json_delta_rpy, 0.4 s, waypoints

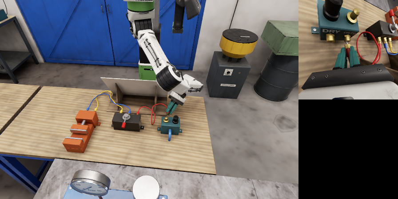R 529 192 74, 57 -46 -68, 0 -83 56, 14. Base. Camera 1309 155 900, -73 -9 -68, -11 99 -1

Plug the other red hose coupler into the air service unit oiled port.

{"arm": {"position": {"x": -1.0, "y": -12.7, "z": -15.8}, "grip": 0.00}, "base": {"forward": 0.2, "left": 0.1, "turn_left": 0.0}}
